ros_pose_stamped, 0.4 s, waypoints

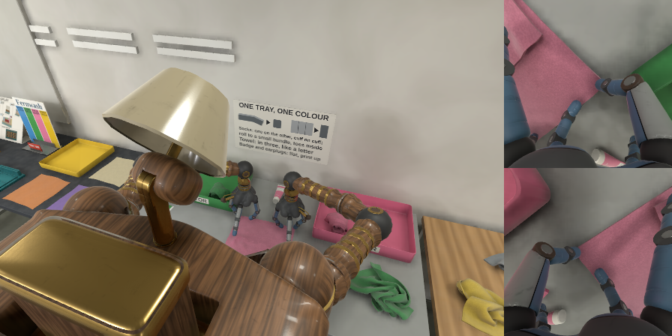R 741 -96 824, 0 0 -100, -25 97 0, 44, tips 0 -32 179, 145 0 158, 0 32 179, -146 0 157. L 727 130 826, -4 0 -100, -6 100 0, 44, tips 0 32 179, 146 0 157, 0 -32 179, -146 0 157. Base. Camera -243 -282 1908, 75 29 -60, 35 -94 -1
right_pose: {position: {x: 0.7411, y: -0.0956, z: 0.8239}, orientation: {x: -0.125, y: 0.992, z: -0.001, w: 0.000}}
right_gripper: {position: 0.0441}
right_thumb: {thumb_x: 0.0000, thumb_y: -0.0318, thumb_z: 0.1791}
right_index: {index_x: 0.1454, index_y: -0.0001, index_z: 0.1581}
right_middle: {middle_x: 0.0000, middle_y: 0.0319, middle_z: 0.1790}
right_ring: {ring_x: -0.1458, ring_y: -0.0002, ring_z: 0.1575}
left_pose: {position: {x: 0.7274, y: 0.1303, z: 0.8256}, orientation: {x: 0.030, y: -0.999, z: 0.000, w: 0.022}}
left_gripper: {position: 0.0440}
left_thumb: {thumb_x: 0.0000, thumb_y: 0.0317, thumb_z: 0.1787}
left_index: {index_x: 0.1457, index_y: 0.0002, index_z: 0.1572}
left_middle: {middle_x: 0.0001, middle_y: -0.0319, middle_z: 0.1789}
left_ring: {ring_x: -0.1460, ring_y: 0.0001, ring_z: 0.1574}
base: {forward: 0.0000, left: 0.0000, turn_left: 0.000}

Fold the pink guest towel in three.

right_pose: {position: {x: 0.7404, y: -0.0959, z: 0.8209}, orientation: {x: -0.124, y: 0.992, z: -0.001, w: 0.001}}
right_gripper: {position: 0.0443}
right_thumb: {thumb_x: 0.0000, thumb_y: -0.0316, thumb_z: 0.1790}
right_index: {index_x: 0.1464, index_y: -0.0001, index_z: 0.1576}
right_middle: {middle_x: -0.0001, middle_y: 0.0322, middle_z: 0.1788}
right_ring: {ring_x: -0.1458, ring_y: -0.0002, ring_z: 0.1574}
left_pose: {position: {x: 0.7266, y: 0.1303, z: 0.8236}, orientation: {x: 0.030, y: -0.999, z: 0.000, w: 0.022}}
left_gripper: {position: 0.0441}
left_thumb: {thumb_x: 0.0000, thumb_y: 0.0321, thumb_z: 0.1786}
left_index: {index_x: 0.1463, index_y: 0.0002, index_z: 0.1570}
left_middle: {middle_x: 0.0001, middle_y: -0.0322, middle_z: 0.1784}
left_ring: {ring_x: -0.1463, ring_y: 0.0001, ring_z: 0.1571}
base: {forward: 0.0000, left: -0.0001, turn_left: 0.000}
